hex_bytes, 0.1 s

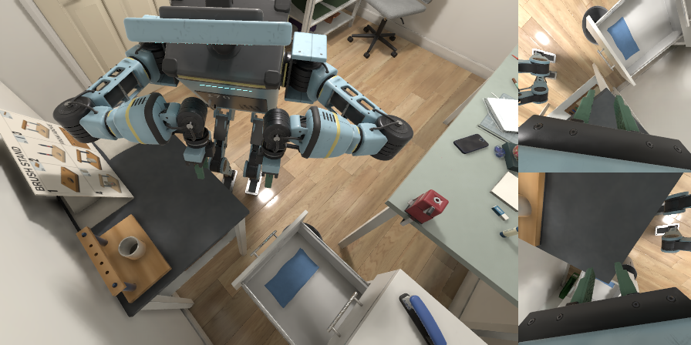R -159 663 381, -2 98 -21, 13 21 97, 36. L 53 665 353, -3 98 -19, -14 -19 -97, 36. Base. Camera 1567, 3 87 49, 100 -3 0

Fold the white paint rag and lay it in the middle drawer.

800800800800800800AB4800800800800800800AD37DB7C77BC
